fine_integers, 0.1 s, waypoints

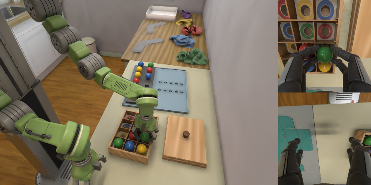R 459 -294 147, 0 0 -100, 0 100 0, 126, tips 18 -74 147, 18 74 147, -18 74 147, -18 -74 147. L 599 -38 80, -1 0 -100, 100 -6 -1, 25, tips 19 21 146, 18 -20 146, -18 -22 146, -18 23 146. Base. Camera 679 -495 784, -17 72 -67, 97 23 0
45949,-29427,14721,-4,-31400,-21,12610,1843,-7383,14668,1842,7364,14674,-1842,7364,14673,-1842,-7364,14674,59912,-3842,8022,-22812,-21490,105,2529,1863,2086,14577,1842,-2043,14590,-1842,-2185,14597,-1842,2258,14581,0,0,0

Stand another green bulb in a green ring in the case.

45933,-29399,14732,-3,-31409,-10,12610,1843,-7381,14668,1842,7362,14675,-1842,7362,14674,-1842,-7362,14675,59920,-3840,7666,-22878,-21429,88,1161,1864,2036,14527,1842,-1947,14543,-1842,-2088,14548,-1842,2158,14532,-1,4,-1
